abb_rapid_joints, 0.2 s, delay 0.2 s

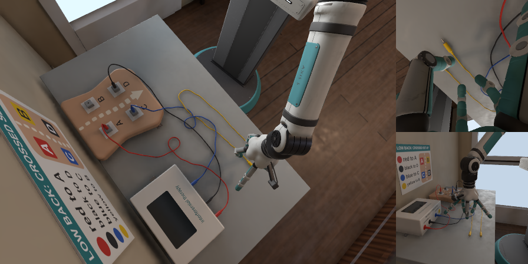R joints -37 59 75 -2 46 134, 572 385 109, 1 -3 -100, -9 -100 3, 51, tips 0 -33 146, 113 -37 129, 20 27 147, -20 27 146, -113 -37 129. Torso joints 760. Base. Camera 835 265 804, -29 -10 -95, -64 76 11
MoveAbsJ [-37.4,59.0,75.1,-2.0,46.4,133.8], vmax, fine, tool0;
g_MoveTo 50.8;
Set_thumb [0.0,-33.1,146.5];
Set_index [112.7,-36.6,129.2];
Set_middle [20.1,26.8,146.7];
Set_ring [-20.0,26.8,146.2];
Set_little [-113.3,-37.0,128.7];
Set_torso [760.2];
Set_base [0.0,0.0,0.0];

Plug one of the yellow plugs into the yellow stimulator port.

MoveAbsJ [-40.2,65.9,69.3,-0.9,44.9,139.9], vmax, fine, tool0;
g_MoveTo 50.6;
Set_thumb [0.0,-33.8,146.5];
Set_index [113.2,-36.7,128.8];
Set_middle [20.1,26.7,146.7];
Set_ring [-20.0,26.7,146.3];
Set_little [-113.2,-37.0,128.8];
Set_base [0.0,-0.2,0.0];
